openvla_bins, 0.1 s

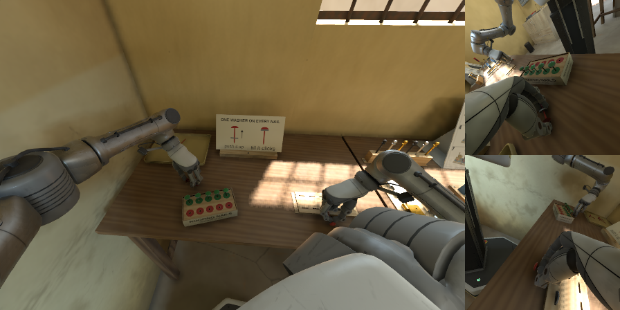R 320 210 565, -3 89 45, -100 -6 7, 0, tips 19 45 122, 19 57 123, 7 48 70, -11 45 61. L -170 99 684, 0 72 69, -86 -35 36, 31, tips 15 -27 134, 26 -73 136, 7 -75 135, -11 -43 71. Base. Head -34 43. Camera 1387, 0 -73 -68

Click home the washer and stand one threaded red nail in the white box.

128 128 128 128 128 128 0 128 128 128 128 128 128 128 128 128 128 128 128 128 128 128 128 128 128 57 128 127 128 128 130 128 128 129 128 128 128 128 128 128 128 128 128
